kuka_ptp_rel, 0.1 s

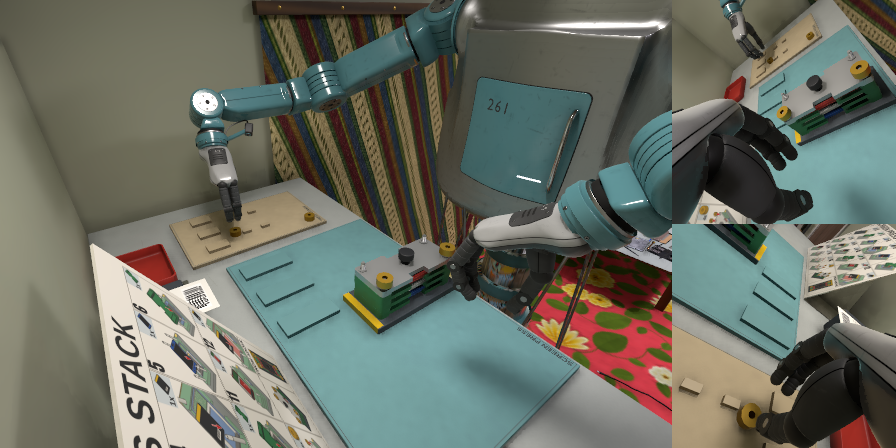R joints 57 40 -36 51 89 -82 -80, 552 -356 71, 0 1 -100, 27 96 1, 30, tips 15 24 124, 24 69 125, 7 69 125. L joints 35 43 -27 120 73 -83 -23, 414 171 152, 0 0 -100, -34 94 0, 33, tips 15 -23 125, 24 -71 126, 7 -71 125. Torso joints 321. Base. Camera 752 323 443, -49 -70 -52, -82 57 0

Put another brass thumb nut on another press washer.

R: PTP_REL {A1 0.02, A2 -0.34, A3 0.02, A4 -0.91, A5 -0.04, A6 0.09, A7 -0.81}
